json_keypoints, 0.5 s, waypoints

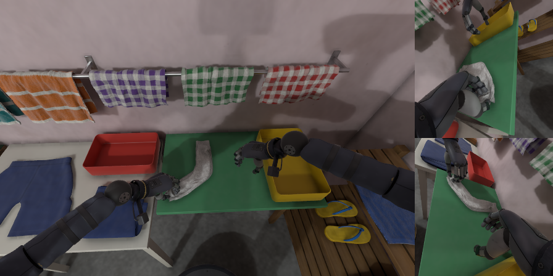R 497 -148 922, -1 0 -100, 54 84 0, 47, tips 15 16 125, 21 78 125, 4 78 125, -12 78 122, -28 81 109. L 427 141 836, 10 -14 -99, -60 78 -17, 19, tips 16 -34 122, 21 -67 124, 4 -69 124, -12 -67 122, -28 -69 109. Base. Head 0 50. Camera 127 0 1534, 64 0 -77, 0 -100 0
{"right": {"points": [497.7, -148.4, 1042.3, 478.8, -176.7, 922.4, 514.9, -119.8, 922.2], "thumb": [15.1, 15.7, 124.6], "index": [21.0, 78.0, 125.2], "middle": [3.9, 78.2, 125.0], "ring": [-12.3, 78.5, 121.7], "little": [-27.7, 80.6, 109.4]}, "left": {"points": [414.9, 157.4, 954.4, 415.6, 156.1, 832.9, 438.9, 125.6, 839.6], "thumb": [15.7, -34.0, 122.2], "index": [20.7, -67.2, 124.4], "middle": [3.8, -68.8, 124.4], "ring": [-12.3, -67.1, 121.7], "little": [-27.8, -69.0, 109.2]}, "base": [0.0, 0.0, 0.000], "head": [0.000, 0.874]}

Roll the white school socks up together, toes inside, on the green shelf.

{"right": {"points": [497.9, -148.8, 1042.3, 479.0, -177.0, 922.4, 515.1, -120.1, 922.2], "thumb": [15.0, 16.1, 124.6], "index": [21.0, 78.2, 125.2], "middle": [4.0, 78.9, 124.9], "ring": [-12.3, 79.4, 121.7], "little": [-27.7, 80.5, 109.4]}, "left": {"points": [415.6, 155.9, 953.9, 424.0, 144.0, 834.4, 435.9, 128.5, 838.5], "thumb": [18.1, -57.3, 114.1], "index": [20.7, -51.4, 119.9], "middle": [4.0, -57.6, 122.8], "ring": [-12.3, -60.7, 121.7], "little": [-27.8, -62.8, 109.3]}, "base": [-0.1, 0.0, 0.000], "head": [0.002, 0.874]}
